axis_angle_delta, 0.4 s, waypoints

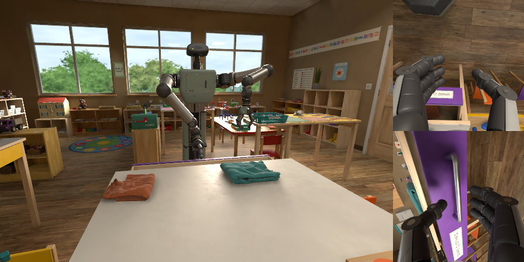R 610 -65 724, 85 1 -53, -53 -3 -85, 40, tips 0 -30 145, 23 28 147, 0 28 147, -23 28 147. L 416 298 881, -1 1 -100, 0 100 1, 47, tips 0 33 145, 23 -32 147, 0 -32 146, -23 -32 146. Base. Camera 1703 -272 1167, -96 16 -23, 16 99 0

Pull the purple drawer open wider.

right position: 3.4 0.2 -2.2; rotation: 1.00 0.00 -0.04 0.4; thumb: 0.0 0.0 0.0; index: 0.0 0.0 0.0; middle: 0.0 0.0 0.0; ring: 0.0 0.1 0.0
left position: 0.0 0.0 0.0; gripper: 4.8; thumb: 0.0 0.0 0.0; middle: 0.0 0.0 0.0
